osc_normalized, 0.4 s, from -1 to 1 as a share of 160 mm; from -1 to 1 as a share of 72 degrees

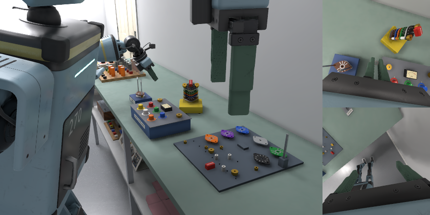R 397 -312 441, 0 0 -100, 0 -100 0, 110. L 254 698 171, 46 20 -86, 40 -91 1, 11. Base. Camera 325 -639 547, -3 93 -37, 100 2 -4

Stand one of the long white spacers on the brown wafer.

[0.000, 0.000, 0.000, 0.000, 0.000, 0.000, -1.00, -0.405, 0.438, 0.044, 0.000, 0.000, 0.000, 0.85, 0.000, 0.000, 0.000]
